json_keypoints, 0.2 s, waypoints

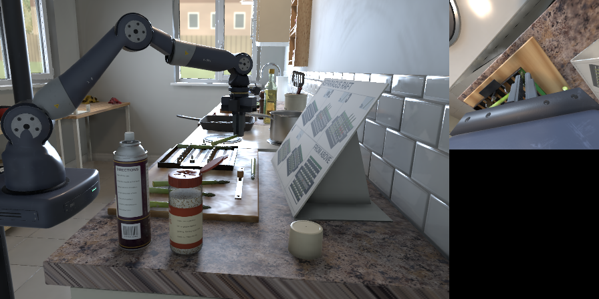R 595 290 79, 1 0 -100, 91 -41 1, 8. Base. Camera 653 -812 285, -9 97 -23, 100 10 1
{"arm": {"points": [593.7, 290.3, 198.7, 582.5, 295.7, 78.5, 608.2, 284.3, 78.9]}, "base": [0.0, 0.0, 0.000]}

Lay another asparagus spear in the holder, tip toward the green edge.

{"arm": {"points": [580.0, 267.0, 198.5, 571.5, 277.2, 78.4, 590.1, 256.5, 78.6]}, "base": [-0.2, 0.0, 0.001]}
